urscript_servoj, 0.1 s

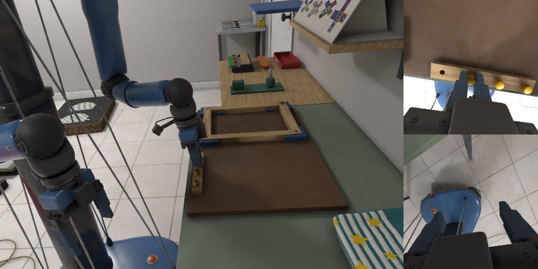R joints 10 -29 138 2 -100 -10, 278 -245 107, 15 0 -99, 0 -100 0, 94. L joints -21 -12 116 -5 -98 39, 363 125 50, 12 4 -99, 33 -95 0, 14. Torso joints 731. Base. Camera 689 -564 555, -35 80 -48, 93 36 -9
servoj([0.1757, -0.5141, 2.4114, 0.0276, -1.7469, -0.1665]) # right
rq_move(0) # right
servoj([-0.3727, -0.2149, 2.0244, -0.0828, -1.7165, 0.6885]) # left
rq_move(218) # left
set_torso([0.731])
set_base([0.000, 0.000, 0.0000])

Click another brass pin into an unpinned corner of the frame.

servoj([-0.3727, -0.2130, 2.0380, -0.0830, -1.7321, 0.6873]) # left
rq_move(255) # left
set_base([0.000, 0.000, -0.0002])
